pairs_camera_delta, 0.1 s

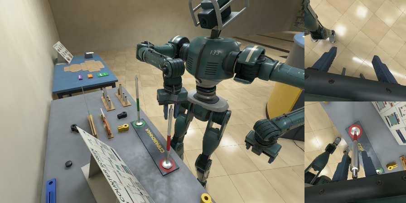R 77 59 648, 1 84 54, -98 10 -14, 30. L 477 231 685, 36 63 69, 58 42 -69, 82. Base. Camera 721, 0 -85 -52

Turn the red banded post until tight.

R: position x=+0 y=+0 z=+0 rotation rx=+0.0 ry=+0.3 rz=+0.0 grip=-4 | base forward=+0 left=+0 turn_left=+0.0
